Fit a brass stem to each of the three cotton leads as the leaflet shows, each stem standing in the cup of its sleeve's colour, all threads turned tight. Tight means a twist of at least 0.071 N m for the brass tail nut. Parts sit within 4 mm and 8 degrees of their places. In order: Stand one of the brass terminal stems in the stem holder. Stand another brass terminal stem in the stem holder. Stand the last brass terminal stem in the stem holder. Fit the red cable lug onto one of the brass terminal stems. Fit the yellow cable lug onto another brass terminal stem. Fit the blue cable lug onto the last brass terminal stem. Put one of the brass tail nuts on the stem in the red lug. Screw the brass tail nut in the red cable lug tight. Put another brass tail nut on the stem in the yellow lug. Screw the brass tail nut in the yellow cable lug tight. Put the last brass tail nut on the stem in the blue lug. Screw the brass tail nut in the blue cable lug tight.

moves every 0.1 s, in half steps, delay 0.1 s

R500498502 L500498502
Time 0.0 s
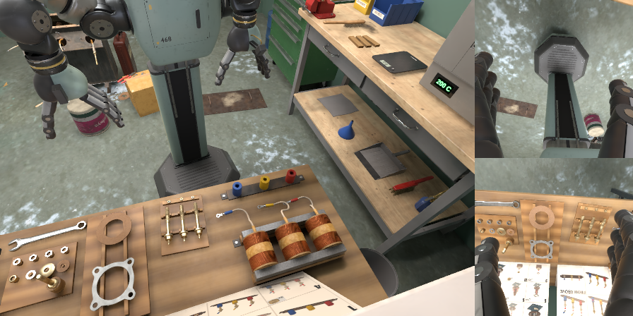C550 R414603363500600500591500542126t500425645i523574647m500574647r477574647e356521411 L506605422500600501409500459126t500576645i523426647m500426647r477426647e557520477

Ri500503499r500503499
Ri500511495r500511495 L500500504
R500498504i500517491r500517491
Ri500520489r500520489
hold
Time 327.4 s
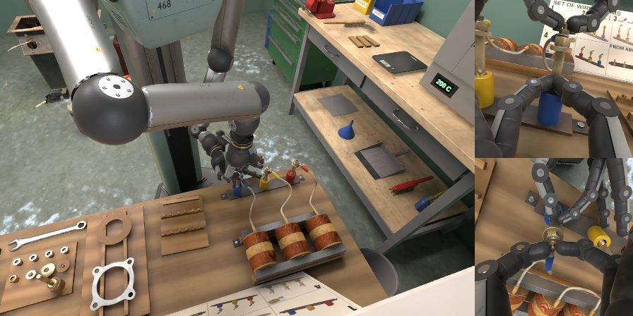C550 R506660371498600504566499575004t500488629i523592638m500510630r477589639e457559324 L503674374542481412409490459000t500507644i523404634m500494648r477405635e488623476

Rt500503499i500501500m500496498r500501500
R498500502t500499500m500500499r500502499
R498498502m500501500
R498498502500494500500t500498500i500501499
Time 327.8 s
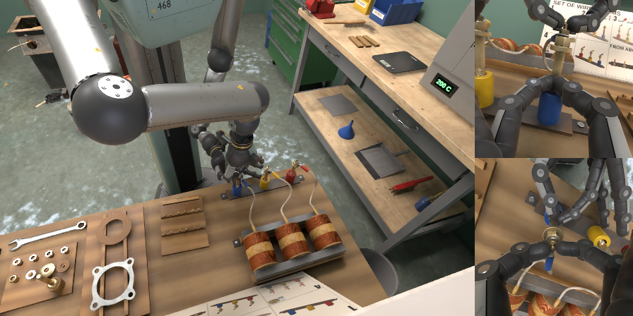C550 R506660371498600504566498576004t500488629i523591639m500510630r477589639e457559324 L503674374542481412409490459000t500507644i523404634m500494648r477405635e488623476

R500498502502470498500t500498500m500502500
R500498500502442498500i500501500m500502500r500501499e508482499
R498498500502414498500i500503498r500503498
R498498500502392496500i500505496r500506496
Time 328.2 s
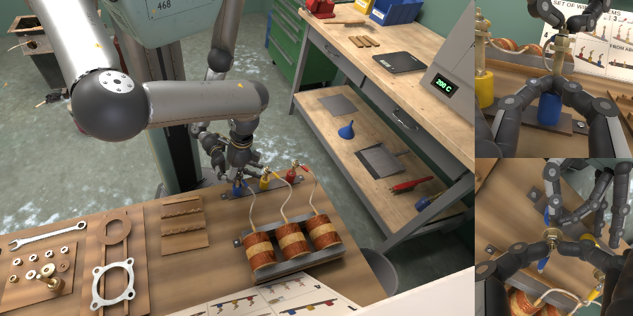C550 R506659371498600504540497592008t500486629i523592638m500511630r477590639e458557324 L503674374542481412409490459000t500507644i523404634m500494648r477405635e488623476

R498498498502384496500i500506495r500508494e514466501
R498500500504384496500i500506495r500508494
R498500500504384496500i500506495r500507495
R498500498502382496500i500505496r500505496e516468505
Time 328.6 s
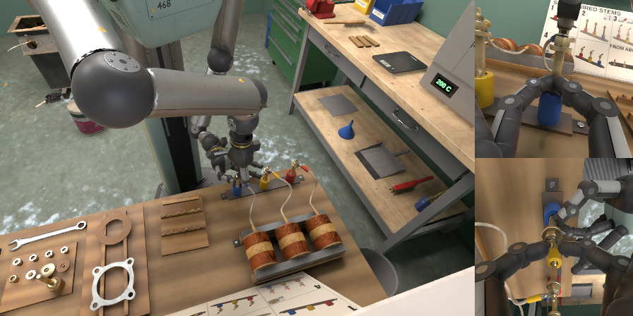C550 R505659372498600504455495589009t500485629i523598633m500512630r477598633e461551324 L503674374542481412409490459000t500507644i523404634m500494648r477405635e488623476

R498498498502386496500r500503497
R498498498502384498500
R498498498502384498500r500503497e519468510
R500498498504384496500r500502498 Le502500494
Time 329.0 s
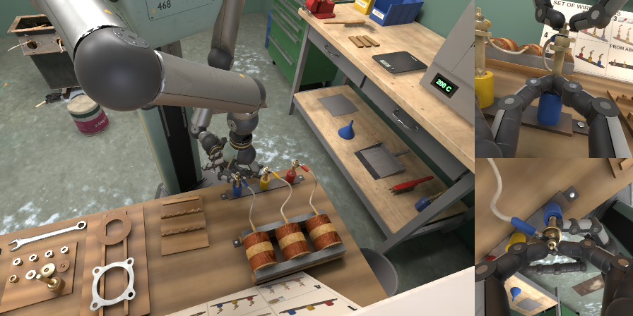C550 R505659371498600504403497522009t500485629i523602629m500512630r477599633e464544325 L503674374542481412409490459000t500507644i523404634m500494648r477405635e488623476

R500500498504384496500e519464512
R500500500502384496500
R500498498502386496500
R498500498502392498500r500502498
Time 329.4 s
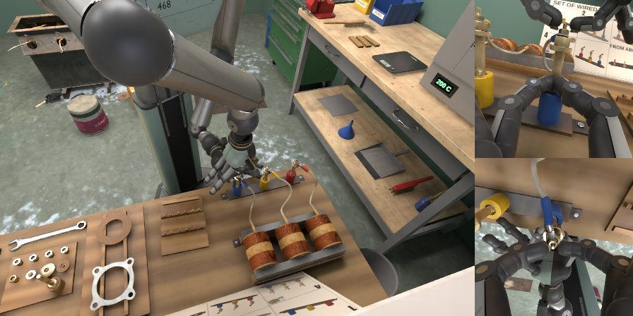C550 R505659371498600504421501439009t500485629i523602629m500512630r477598633e469537328 L503674374542481412409490459000t500507644i523404634m500494648r477405635e488623476

R498502498502432498500e506492505
R500500500502474500500
Rr500503498
hold
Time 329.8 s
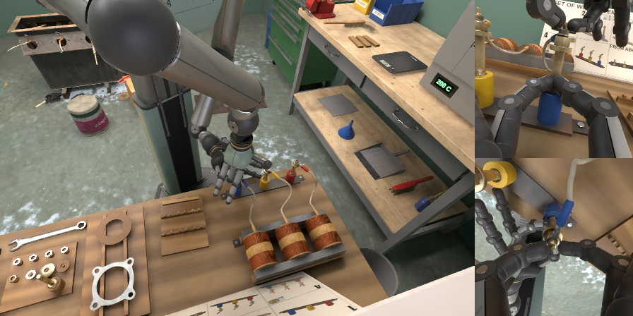C550 R505660371498600504452503412009t500485629i523602629m500512630r477596635e471534330 L503674374542481412409490459000t500507644i523404634m500494648r477405635e488623476

R498500500t500502500m500499501r500506495
R498502500t500505500m500496501e496510496
R496504502500500498500e491516493
Rt500505500m500495500e494510495
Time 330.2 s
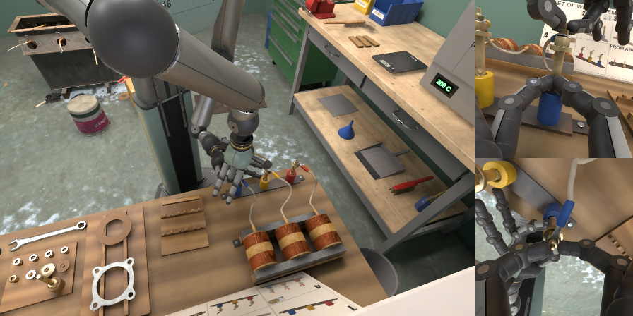C550 R505660371498600504452503412005t500487629i523602629m500511631r477601630e470535330 L503674374542481412409490459000t500507644i523404634m500494648r477405635e488623476

R496502500500504500500t500502499m500495497
R496504500500526502500t500502498i500498501m500494496r500499501e483532487
R496504500498554502500i500498502r500498502e468556479
R496502500498584502500i500497502
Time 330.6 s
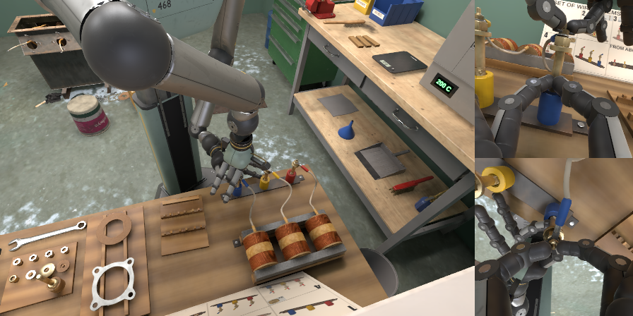C550 R505660371498600504440502420005t500488629i523601631m500510631r477602630e468538328 L503674374542481412409490459000t500507644i523404634m500494648r477405635e488623476

R496502502498606502500i500496503r500498502
R498504502498616504500
R498502502498618504500
R498502502496618504500i500498502r500499501
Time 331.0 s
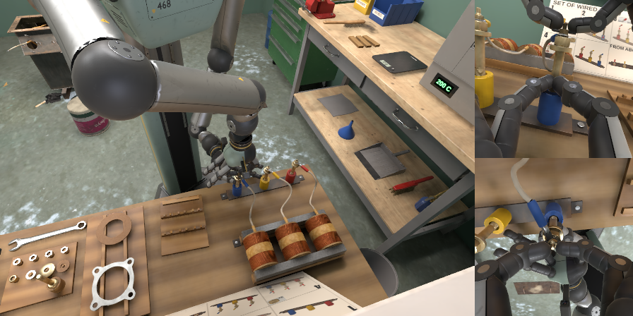C550 R505660371498600504401499485004t500487629i523597633m500509630r477600632e462548325 L503674374542481412409490459000t500507644i523404634m500494648r477405635e488623476

R498502502496620504500e490528499
R498502502498618504500t500504498i500497502m500494498r500499501e492518499
R498502502498618502500
R496504502498620504500e490526501
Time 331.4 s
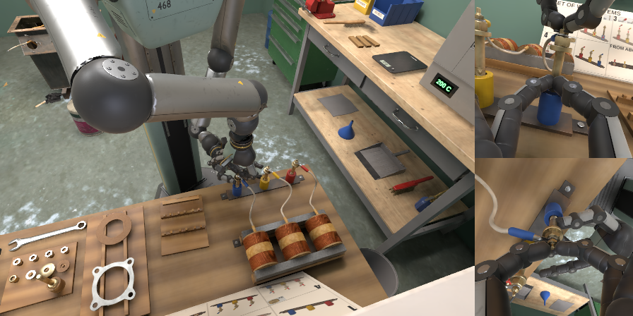C550 R505660371498600504425496567004t500487629i523595635m500509630r477599633e460553324 L503674374542481412409490459000t500507644i523404634m500494648r477405635e488623476

R496504502498618504500t500505497i500499501m500494497r500499501
R498504502498618504500
R498504502498616504500t500506496i500498502m500493496r500498501e498512502
R498504502498618504500t500507496m500492496r500498501e502502502
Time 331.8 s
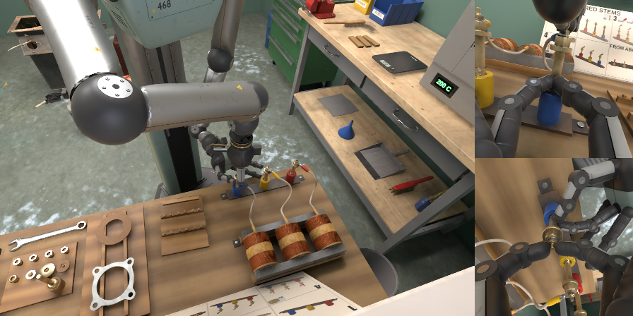C550 R506660371499600504505496600004t500487629i523594636m500509630r477598633e457559324 L503674374542481411409490459000t500507644i523404634m500494648r477405635e488623476

R498502502498610504500e500506502
R496502502498572502500t500508496i500498501m500490495r500496503e500502500
R496502502500530500500t500508495m500490494r500494504
R496502504500506500500
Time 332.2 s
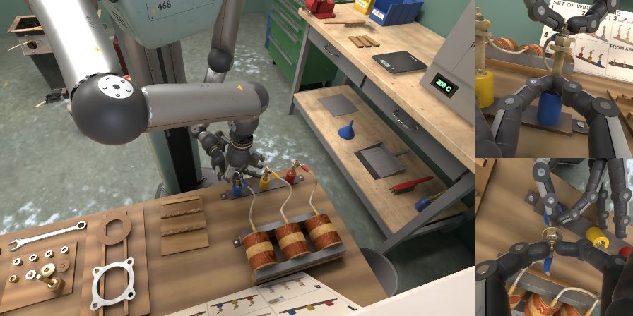C550 R506660371499600504564498577004t500487629i523591638m500509630r477595636e457559324 L503674374542481412409490459000t500507644i523404634m500494648r477405635e488623476

Rt500509494i500497501m500488493r500495503
hold
Ri500497502r500497502
Rt500504498i500501500m500494497r500499500
R498500502t500499500i500502499m500499500r500501499
Rm500501500
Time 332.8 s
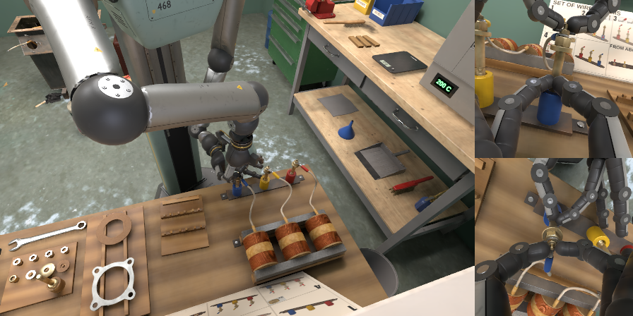C550 R506660371499600504565498576004t500487629i523589639m500509630r477588640e457559324 L503674375542481412409490459000t500507644i523404634m500494648r477405635e488623476

R498498502t500499500r500502499
R498498500500480500500t500499500m500502500
R500498500502450498500t500499500m500502500
R498498500502422498500i500502499m500502500r500502499
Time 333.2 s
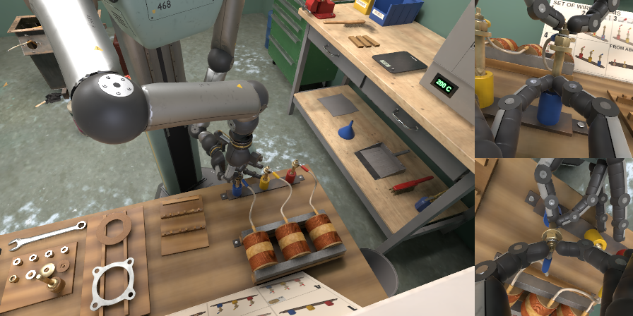C550 R505660372498600504556498583006t500486629i523590639m500510630r477590638e457559324 L503674374542481412409490459000t500507644i523404634m500494648r477405635e488623476

R498498500502398498500i500503498m500502500r500503498e514472501
R498500500502386496500i500504498r500503498
R500500500502384496500i500504497r500504497
R498498500502384496500t500501500i500504497r500504497e516464503
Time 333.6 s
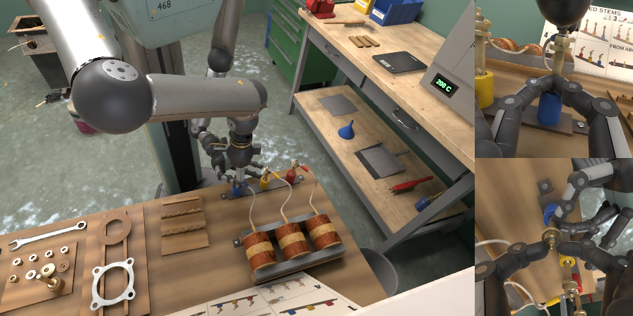C550 R505660372498600504482496598009t500485629i523593636m500512630r477593637e459554324 L503674374542481412409490459000t500507644i523404634m500494648r477405635e488623476

R498498498502384496500i500504497r500505497
R498498498502384498500
R498500498502384498500
R498500498504386496500e517468509
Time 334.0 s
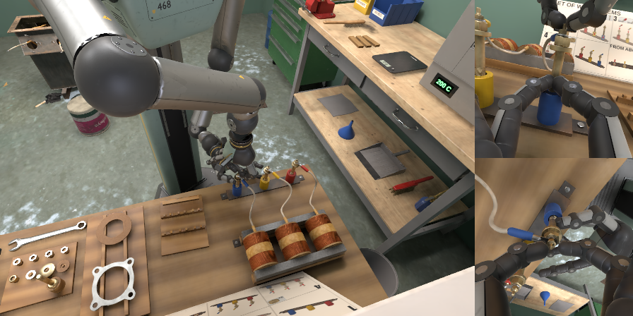C550 R505660372498600504413497549009t500485629i523598633m500512630r477598633e463547325 L503674374542481412409490459000t500507644i523404634m500494648r477405635e488623476

R498500498504384496500i500502498r500502498
R500498498502382496500i500503497r500503497
R500498500502382498500i500504497r500504496
R500500498502386498500r500503498
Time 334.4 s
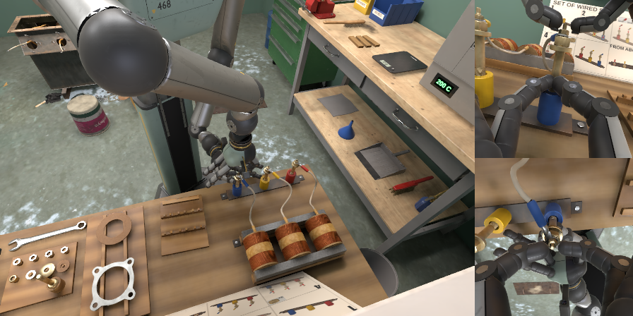C550 R505660371498600504407500464009t500486629i523600631m500512630r477598633e467540327 L503674374542481412409490459000t500507644i523404634m500494648r477405635e488623476

R498502498502388496500i500502498
R498500498502420496500r500504496
R498500500502462498500
R500500500
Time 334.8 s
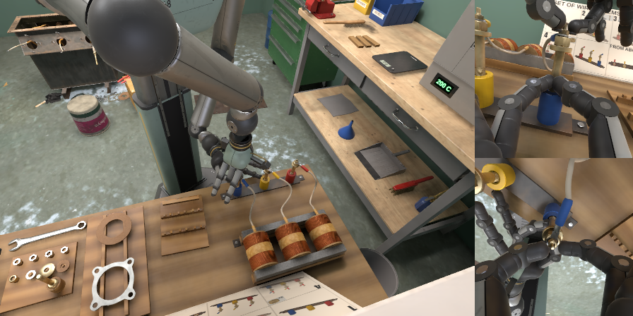C550 R505660371499600504451503413009t500486629i523602630m500512630r477601631e470534330 L503674374542481412409490459000t500507644i523404634m500494648r477405635e488623476

hold
hold
Rt500504500m500497500e496508496
R498500498500500502500t500505500m500496500e494514495
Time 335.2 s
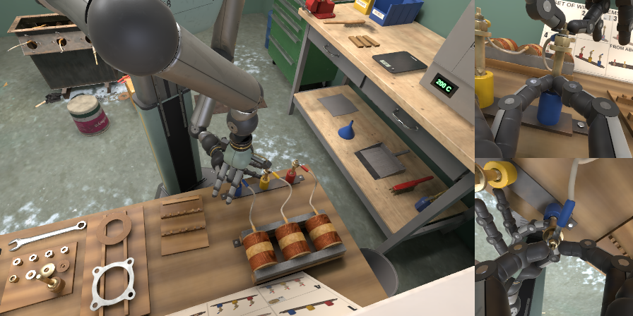C550 R505660371499600504452503412009t500486629i523602629m500512630r477602629e471534330 L503674374542481412409490459000t500507644i523404634m500494648r477405635e488623476

Rm500496500e494512495
Rt500500499m500499500
R498502500498518500500t500503498i500498502m500495497r500498502e491522493
R498502500498546502500m500494497r500497503e474546482
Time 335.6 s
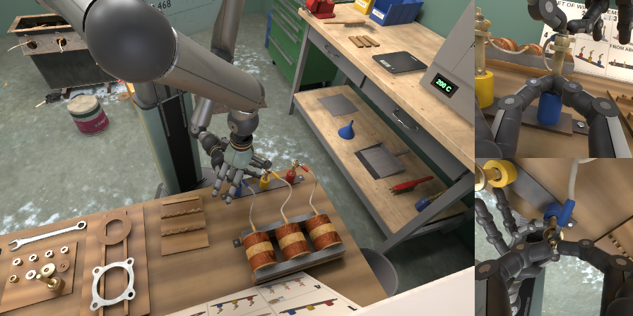C550 R505660371498600504451503413005t500488629i523602629m500510631r477602629e469536329 L503674374542481412409490459000t500507644i523404634m500494648r477405635e488623476

R498502500498576502500i500497503
R498502500498602502500t500504498i500496504m500494497r500495504
R498502500498614504500i500495504m500493497r500495504
R498502500496618504500t500505497i500495504m500493496
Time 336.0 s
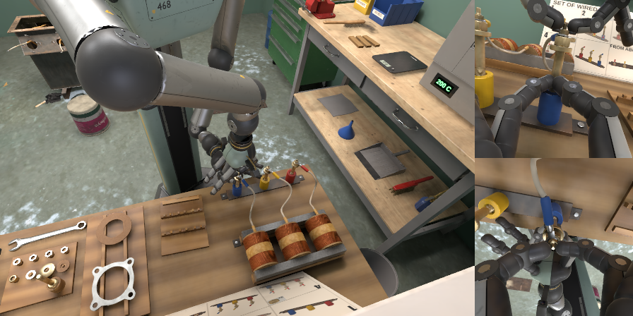C550 R505660371498600504409500458004t500488629i523599632m500510630r477598633e464545326 L503674374542481412409490459000t500507644i523404634m500494648r477405635e488623476

R498502502496616504500i500498502m500492495r500496503
R498502502496618502500t500506497i500497502m500491495r500496503
R496502502496616502500e490522499
R496502502498618504500t500507496i500498501m500490494r500497502
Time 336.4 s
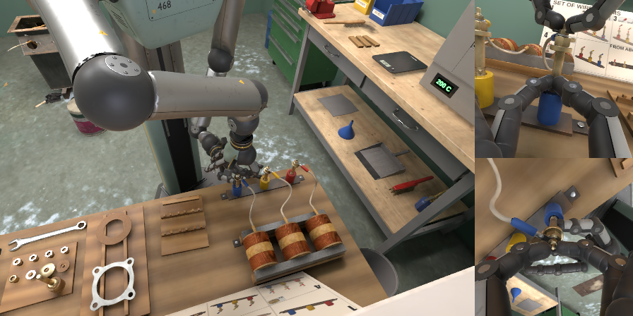C550 R505660371498600504410497543004t500488629i523595636m500510630r477594636e460552324 L503674374542481411409490459000t500507644i523404634m500494648r477405635e488623476

R498502502498618504500i500497502m500489494r500497502e490522499
R498502502498616504500t500508495i500496502m500488493
R498502502496618504500
R498502502496616504500t500509495i500496502m500487492r500497502e498510502
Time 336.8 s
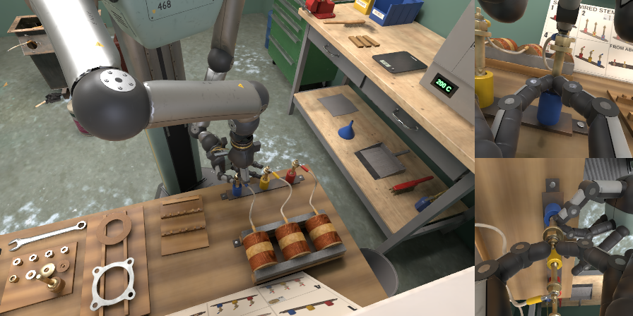C550 R506660371498600504476495597004t500488629i523591638m500509630r477591638e458557324 L503674374542481412409490459000t500507644i523404634m500494648r477405635e488623476

R498502502498618502500e500504502
R498502502498616502500t500510494i500498502m500485491r500497502e500500500
R498502502498586502500
R498502504500538502500t500511493i500497502m500484490r500498501
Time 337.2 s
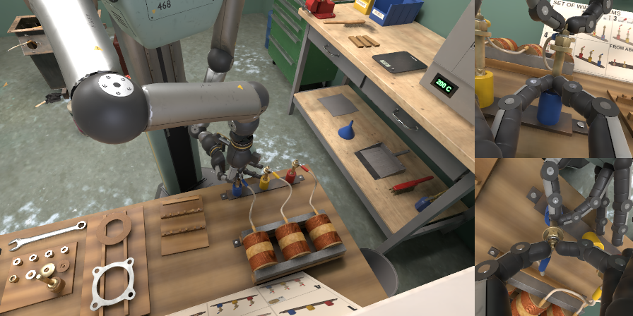C550 R506660371498600504558498582004t500488629i523588640m500509630r477588640e457558324 L503674374542481412409490459000t500507644i523404634m500494648r477405635e488623476

hold
Rt500512492i500497501m500483488r500498501
R498502504500498500500i500498501r500497501
Rt500506497i500500501m500491495r500499501
R498500504t500499500i500501500m500499500r500501500 L505498488
Rm500501500r500502499 L505498486
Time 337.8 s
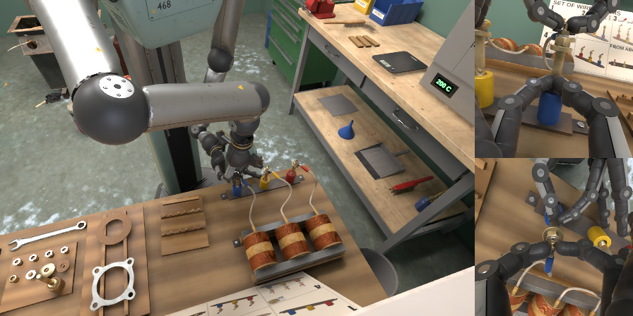C550 R506660371498600504565499576004t500488629i523585642m500509630r477585642e457559324 L503674374542481412409490459000t500507644i523404634m500494648r477405635e488623476

R498498504t500499500
R500498502500480500500t500499500m500502500 L507498485
R500498500502454498500t500498500m500502500 L507498483
R500498498504424498500
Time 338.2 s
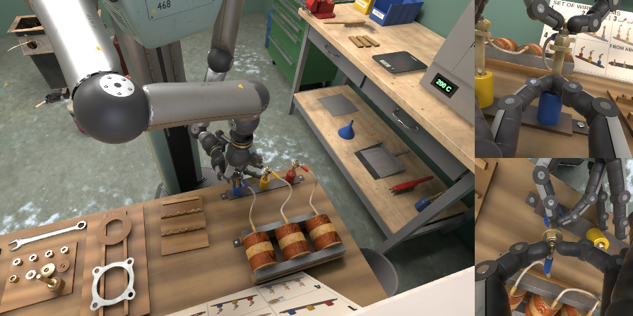C550 R505660372497600504561499580006t500486629i523585642m500510630r477586641e458559324 L503674374542481412409490459000t500507644i523404634m500494648r477405635e488623476

R498498498504400498500e512470499 L507498481
R500500498502386496500i500506496m500501500r500505497
R500500498504384496500t500501500i500508495r500507495
R500500498504386498500i500508494r500508495
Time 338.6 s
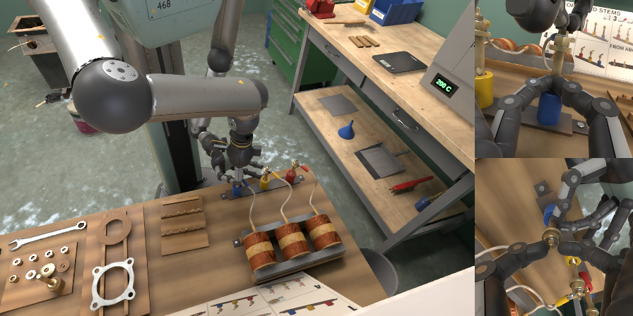C550 R505659372498600504495496600009t500485629i523586641m500512630r477587640e460553324 L503674374542481412409490459000t500506643i523404634m500494648r477405635e488623476

R498500496504382496500e516466505
R498500498504382496500
R500500498504384496500t500501499
R500500498504384498500i500501500
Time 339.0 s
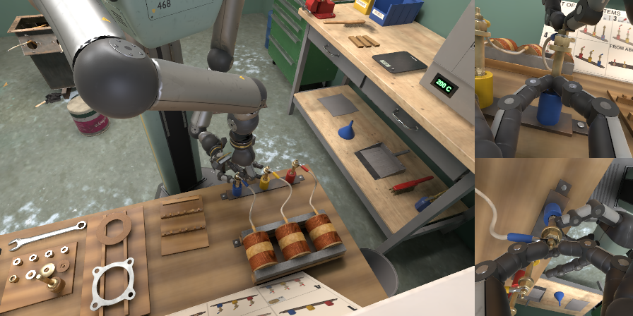C550 R505660372498600504420496560009t500485630i523593636m500512630r477595635e463547325 L503674374542481411409490459000t500506643i523404634m500494648r477405635e488623475

R500500496502384496500i500502499r500502498e519466510
R500500494502382496500i500504497r500504496
R500500496504384498500i500506495r500506495
R500500496504384498500i500506495
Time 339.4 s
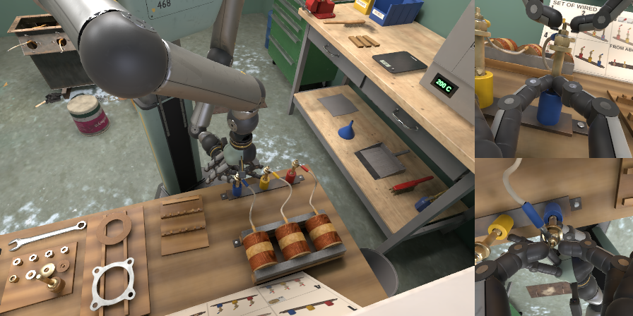C550 R505660372498600503403499476009t500486629i523596635m500512630r477596634e467540327 L503674374542481411409490459000t500507643i523404634m500494648r477405635e487622475

R500500496504386496500r500504497e522464518
R500502496502416498500i500503498
R500502498502462500500r500501499
R500500498502492500500
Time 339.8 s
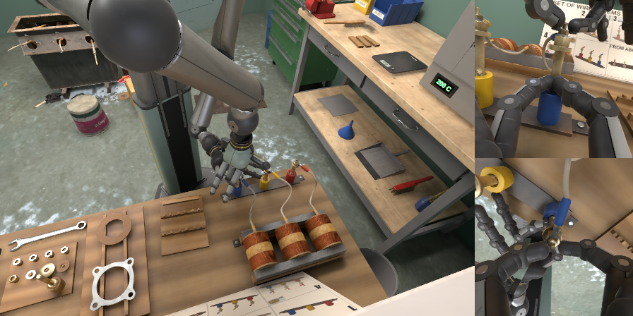C550 R505660371498600503449502414009t500486629i523602630m500512630r477602630e472533331 L503674374542481412409490459000t500507643i523404634m500494648r477405635e488623476

hold
hold
hold
hold
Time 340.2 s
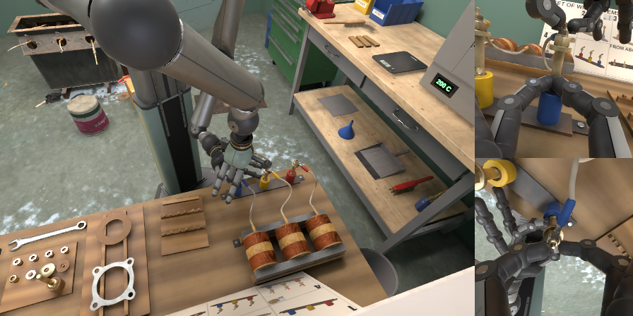C550 R505660371498600504452502412009t500486629i523603629m500512630r477602629e472533331 L503674374542481412409490459000t500507643i523404634m500494648r477405635e488623476

R500502496
hold
R500500496
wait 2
R500502498t500502500m500498500e498508498
R500504498500498498500t500505500m500495500e494514495
